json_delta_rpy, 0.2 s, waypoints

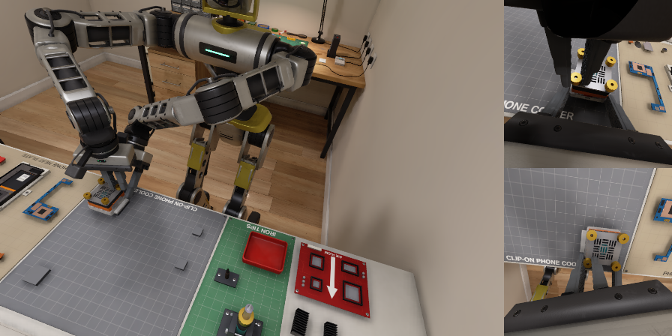R 477 -89 66, 0 0 -100, 44 -90 0, 14. L 469 -115 23, 78 9 -61, 11 -99 0, 66. Base. Camera 747 325 571, -69 -18 -70, -37 92 13

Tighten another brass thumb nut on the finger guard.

{"right": {"position": {"x": 0.9, "y": 0.3, "z": -0.9}, "rotation": {"roll": 0.1, "pitch": -0.4, "yaw": -52.5}, "grip": 0.08}, "left": {"position": {"x": 0.0, "y": -0.1, "z": 0.4}, "rotation": {"roll": -0.1, "pitch": -0.2, "yaw": -0.1}, "grip": 0.45}, "base": {"forward": 0.1, "left": 0.1, "turn_left": 0.1}}
